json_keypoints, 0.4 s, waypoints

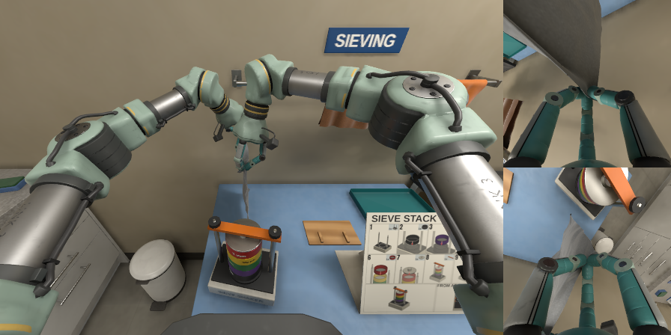R 546 24 1143, -9 21 -97, -2 98 21, 1, tips 0 -9 144, 7 4 143, -7 5 143. L 744 30 1167, 53 -40 -75, 10 90 -42, 0, tips 0 10 145, 5 -4 145, -5 -3 144. Base. Head 0 36. Camera 116 1 1453, 81 0 -59, 0 -100 0
{"right": {"points": [556.6, -1.0, 1259.5, 545.8, 14.0, 1140.4, 545.4, 34.7, 1145.0], "thumb": [0.0, -9.4, 143.7], "index": [6.9, 4.2, 143.0], "middle": [-6.9, 4.9, 143.0]}, "left": {"points": [679.9, 78.2, 1256.6, 744.7, 39.0, 1163.0, 742.7, 20.9, 1171.4], "thumb": [0.0, 9.7, 145.4], "index": [5.4, -4.0, 145.2], "middle": [-5.2, -3.0, 144.3]}, "base": [0.0, 0.0, 0.000], "head": [0.001, 0.627]}

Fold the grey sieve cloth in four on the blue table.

{"right": {"points": [556.4, -1.0, 1260.2, 545.4, 14.5, 1141.3, 545.0, 34.1, 1145.6], "thumb": [0.0, -0.8, 139.3], "index": [-4.7, -2.3, 135.4], "middle": [5.0, -3.2, 134.9]}, "left": {"points": [680.0, 78.4, 1256.7, 744.7, 39.1, 1163.1, 742.7, 21.1, 1171.5], "thumb": [0.0, -0.6, 140.0], "index": [-7.9, 4.4, 136.2], "middle": [6.7, 3.6, 136.9]}, "base": [0.0, 0.1, 0.000], "head": [0.001, 0.625]}
